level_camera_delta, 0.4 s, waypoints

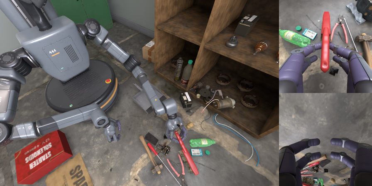R -244 910 329, 17 99 0, -1 0 100, 26, tips 22 -23 156, 22 23 156, -22 23 156, -22 -23 156. L 187 913 281, 23 82 -52, -91 0 -41, 15, tips 22 16 175, 22 -17 175, -22 -35 175, -22 34 175. Camera 1019, -7 80 60, 100 9 0

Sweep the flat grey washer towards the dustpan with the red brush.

R500500500500500500501t500500500i500499500m500500500r500501500 L515487444476484486485t500470484i500546470m500499500r500501500
